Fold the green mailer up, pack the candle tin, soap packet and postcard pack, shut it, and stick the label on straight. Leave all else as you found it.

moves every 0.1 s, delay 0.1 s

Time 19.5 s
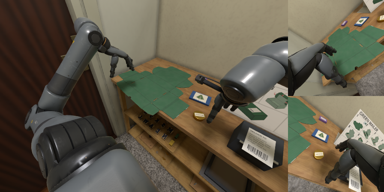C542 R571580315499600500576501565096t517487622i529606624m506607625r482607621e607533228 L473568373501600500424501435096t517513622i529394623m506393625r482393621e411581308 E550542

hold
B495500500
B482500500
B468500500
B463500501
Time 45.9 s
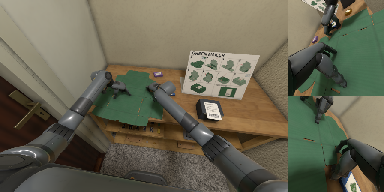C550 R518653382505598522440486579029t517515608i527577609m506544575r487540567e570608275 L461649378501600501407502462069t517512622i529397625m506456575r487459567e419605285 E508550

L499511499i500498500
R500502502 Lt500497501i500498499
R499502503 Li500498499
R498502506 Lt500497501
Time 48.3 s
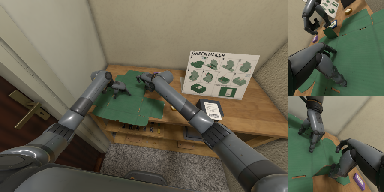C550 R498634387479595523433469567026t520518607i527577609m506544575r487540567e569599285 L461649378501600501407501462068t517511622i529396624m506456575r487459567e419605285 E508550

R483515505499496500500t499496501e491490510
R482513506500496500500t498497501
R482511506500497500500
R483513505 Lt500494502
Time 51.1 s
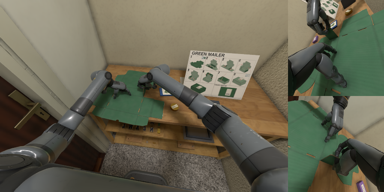C550 R502640383504599510410499543000t518538605i525554605m506544572r487540564e568586295 L461649378501600501407502462069t517513622i529398624m506456575r487459567e419605285 E508550

Rt502513493i499488493m500500497r500500497 L498499499
Rt502514492i499487492m500500497r500500497 L498495499t500494502i499511502
Rt503516492i499485491m500500497 L499491500t500499501
Rt503517491m500500497r500501497 L504492502500499501500t500505499i500495500
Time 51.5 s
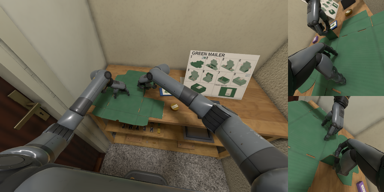C550 R502640383504599510410499543000t518539605i525554606m506544568r487540560e568585294 L461648377501600500407501462055t517505624i527410627m506456575r487459567e418604284 E508550

R502503501i499484490m500500497 L509496503500498501500t500506498i501487498
R506504503499499500500 L511500504500497500500i501488497
R511504507500497500500t503518490i499483489m500501498r500501499 L510501504500497500500i501492498
R517504511500495499500 L509501504500497500500
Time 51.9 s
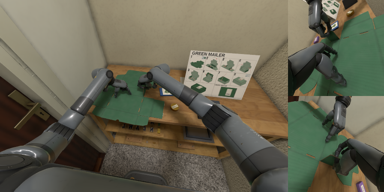C550 R503640384504599510409499542000t518539606i525553607m506544564r487541557e568585295 L464645378500600500408500460065t517510623i528400626m506456575r487459567e419604285 E508550

R521505513499493499500 L510501504500497500500
R519505511499494499500 L510501504500497500500
R515505508500495499500 L510502504500497500500
R509505505 L506507503
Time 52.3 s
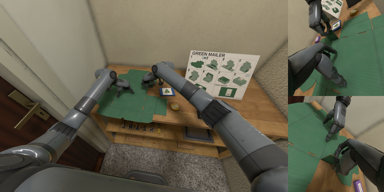C550 R509639388503599510406499534000t518539606i525553607m506545563r487542557e566581297 L468646379500600500410500456067t516511622i529398625m506456575r487459567e422605286 E508550

R505505502t502514492i499487492r500501500 L503512501
Rt501505498i500495498r500501500 L500514501
R502504500t500499500i500501500r500499500 L499514501
R501500500t500499500r500499500 L499512500
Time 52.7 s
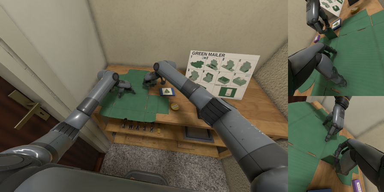C550 R511639390503599511405499532000t518539606i525553607m506545563r486543557e565580298 L470649380500600501411501454068t517511622i529397625m506456575r487459567e423605287 E508550

R498495501499501500500
R494487502499503502500
R491482502500505504500t500498500i500502500
R489484501500507507500t500491500i501509501m500499503r500499503 Li500498499
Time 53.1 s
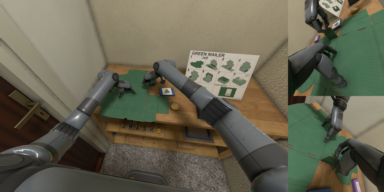C550 R510636389502599510406499534000t518537607i525554607m506545563r487542557e566580298 L469649381501600501411502455069t517512622i529397625m506456575r487459567e423606287 E508550

R487489500500509510500t500497500i500504501m500500506r500499505
R485494498500512512500t500494501i501507501m500500506r500499507
R485498492501515512500m500500506r500499506e517520485 Lt500498500i500497499
R487501482502518510500t500490502i501509501m500500505r500500504
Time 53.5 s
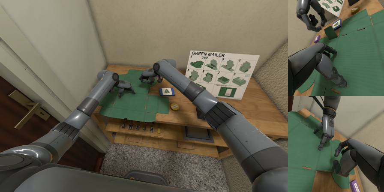C550 R504631388491599511413487547004t518532607i525561608m506544569r487541562e571584295 L470649381501600501411502455068t517512622i529398625m506456575r487459567e423606287 E508550

R489504471503521508500t499497500i500502500m500499504r500500503
R490506461503524506500t500494500i501506500m500500503 Lt500496501i500497499
R490507456504526505500t500498499i500502500 Lt501495501
R490508455504527504500t500492500i501508501m500500501 Lt501494501
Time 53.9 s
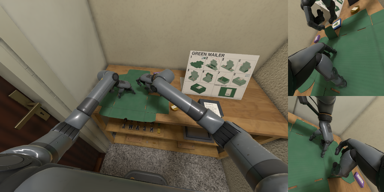C550 R499632376484597519433475570014t517525608i526568609m506544574r487540566e579599282 L469649381501600501411501455069t517512622i529397624m506456575r487459567e423606287 E508550

R491509455504527503500t500497500i500502500 Lt501495501
R490512456504526502500t500494500i501506500e475533450
R488516457504526501500e484520464 L501512500
R485520459504524501500e492510480 Lt501495501
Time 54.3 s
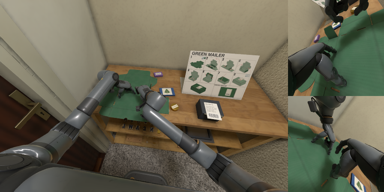C550 R495634356488594531467467588023t517519608i526573609m506544575r487540567e571617259 L469649381500600501411500455068t517510622i529395624m506456575r487459567e423605287 E508550

R483524460505523501500e489507484
R483526463505521500500e479508481 Li500501500
R484524467504518500500e474508480
R490515481502511500500
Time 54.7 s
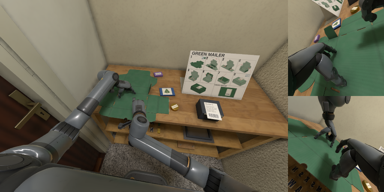C550 R489642338499591541498459591028t517516608i527577609m506544575r487540567e566621250 L469649381500600501411501455068t517511622i529396624m506456575r487459567e423605287 E508550

hold
R500502502 L500512500
hold
hold
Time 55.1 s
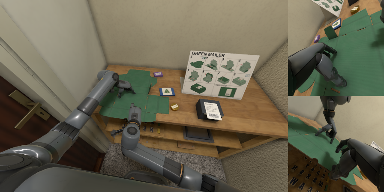C550 R487646333503590543508457590028t517516608i527577609m506544575r487540567e561622246 L469649381501600501411501455068t517511622i529397624m506456575r487459567e423605287 E508550

hold
R500502504
R500502505 Li500498499
hold
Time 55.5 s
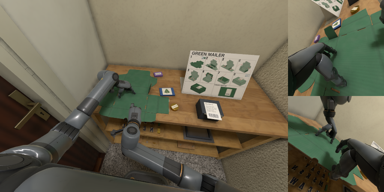C550 R487646333503590543507457590028t517516608i527577609m506544575r487540567e561622246 L469649381501600501411501455068t517511622i529397624m506456575r487459567e423605287 E508550

hold
Lt500494502
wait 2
R498505495500503499500 Lt500495501
R495508489500506499500
R496506492
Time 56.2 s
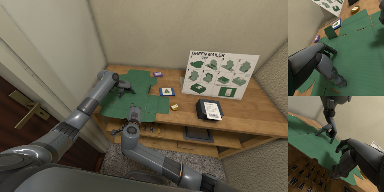C550 R487646332504590543509457590028t517516608i527577609m506544575r487540567e560622246 L469649381501600501411501454068t517511622i529397625m506456575r487459567e423606287 E508550

R498503498 Li500497498
R500501502500500500500 Li500496498
hold
hold
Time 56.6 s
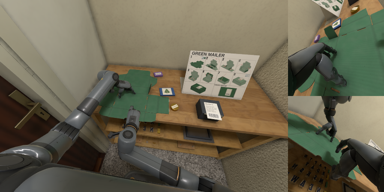C550 R486647330506590543512456589028t517516608i527577609m506544575r487540567e558623245 L469649381500600501411501454067t517510622i529396624m506456575r487459567e423605287 E508550

Li501496498
hold
Lt501496500
Li501495497
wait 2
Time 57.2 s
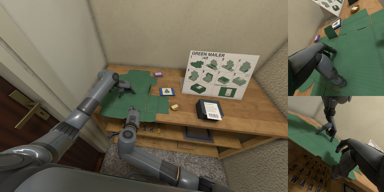C550 R486647330506590543512456589028t517516608i527577609m506544575r487540567e558623245 L469649381500600501411500454068t517510622i529395624m506456575r487459567e423605287 E508550

hold
hold
Li501495497
hold
hold
hold
hold
hold
hold
Li501494497
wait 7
Lt500496501
hold
hold
hold
hold
hold
Li501494497
hold
hold
hold
R501506503 L501513500i501494497
R502510504 L501515500i501494497
R502514505 L501517500i501494497
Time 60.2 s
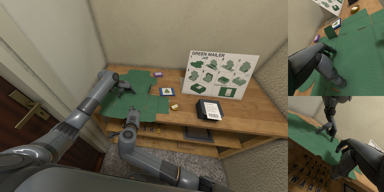C550 R486649330506590543512456589028t517516608i527577609m506544575r487540567e559623245 L469649381500600501411500454068t517511621i529395624m506456575r487459567e423605287 E508550

R502517507500500501500 L500519500i501494497
R502515507
R502512507 L500519500
R501507509
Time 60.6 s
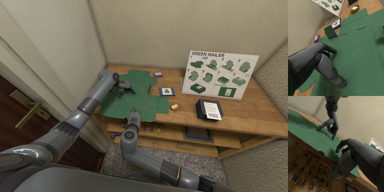C550 R487654332506590544512456589028t517516608i527577609m506544575r487540567e559623246 L469649381500600501411500454069t517511621i529395624m506456575r487459567e423605288 E508550

R501504513
R501502515 Li501493496
R502501515499500500500
R502497511498500500500
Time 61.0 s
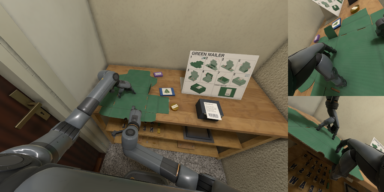C550 R487655336506590544512456589028t517516608i527577609m506544575r487540567e559622247 L469649381500600501411500454069t517511621i529395624m506456575r487459567e423605288 E508550

R501492508497500500500
R501484509496500501500e498499506
R502478513494500501500e496498509
R502475519493500501500e492496512
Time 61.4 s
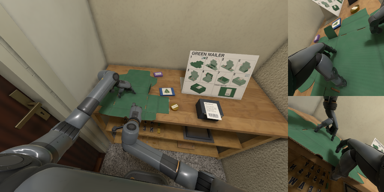C550 R488650339505592540512460591029t517515608i527577609m506544575r487540567e558622249 L469649381500600501411500454069t517511621i529395624m506456575r487459567e423605288 E508550

R502474524493500501500e490495515
R503477529494500501500t500502499e493492522
R503483532e501488531 Li501494497
R503490534498500501500t500503499e508484537
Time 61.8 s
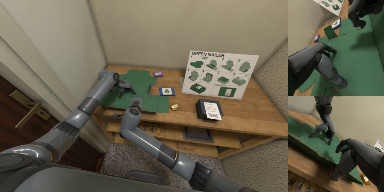C550 R489640347504595532512468594030t517514609i527577609m506544575r487540567e555620255 L469649381499600501411500454069t518511621i529394623m506456575r487459567e423605288 E508550

R504496535e506485532
R504504532t501503498e501489522
R504511528t501503498
R503515522 Li501495497
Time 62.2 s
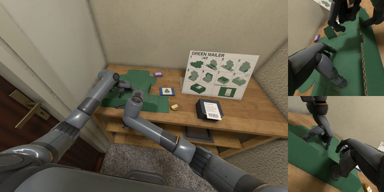C550 R491640359504595531513469594028t517516608i527577609m506544575r487540567e557614268 L469649382499600501411500454069t518511621i529394623m506456575r487459567e423605288 E508550

R502516516 Lt499496501
R501514510
R501512507
hold
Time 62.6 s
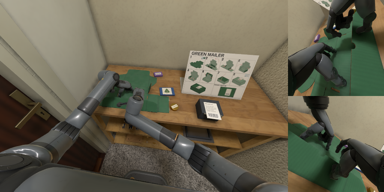C550 R491643364503595531512469594026t517518607i527577609m506544575r487540567e556613270 L469649382499600501411500454069t517510621i529394623m506456575r487459567e423605289 E508550

R501511506t501499501
Rt501498501
R501509506
R501504502t501497501 Li501495497
R500498497 Li501495497
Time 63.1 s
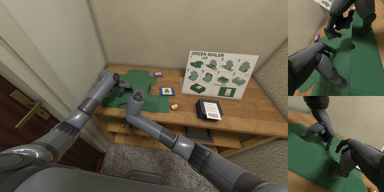C550 R491643364503595531512469594026t517518607i527577609m506544575r487540567e556613270 L469649382499600501412500453069t517510622i529394623m506456575r487459567e423605289 E508550

R502488487500500499500t501497501e511502496 Li500495498
R505479478500498500500t500496501i500501500e522501498
R512479473499498502500t500497501e530501495
R517483471497499505500t500496503i500503503e534500492 Li501496498
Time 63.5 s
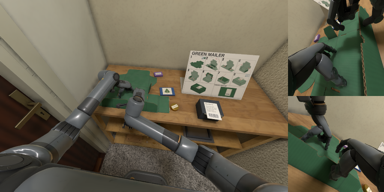C550 R492637357503595531511469594030t518514608i527577609m506544575r487540567e561614269 L469649381499600501411500454069t518511622i529394623m506456575r487459567e424605288 E508550

R520489472496502508500t500497503e530503485 Li500497498
R521495473494504510500t499498503i500503503e522507477 Lt498496501
R521499475493506512500t499499503i500503504e517509471 Li500497498
R522500475493508512500t499499503e515509469
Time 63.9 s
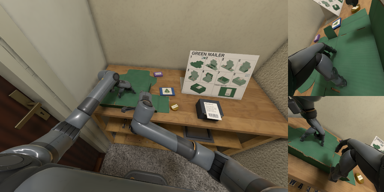C550 R500631343492596526516475596036t518510611i527581612m506544575r487540567e573615262 L469649381500600501411500454069t517511622i529395624m506456575r487459567e423605288 E508550

R522500475493508512500t500498505i500504506 Lt498495501
R522500476493508513500t500498503i500502503
R521501477494507512500t500496506i500504506
R518501480494506510500t500498503i500502503 Li500495498
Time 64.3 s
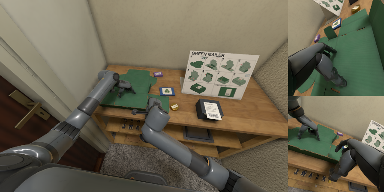C550 R509630331476595519531489595040t517508616i527585618m506544575r487540567e580619248 L469649381500600501411500454069t517511622i529395624m506456575r487459567e423605288 E508550

R513501485495505508500t500498504i500503504
R509501492497504505500
R504501498498502502500 Li500496498
R501502502t500498501
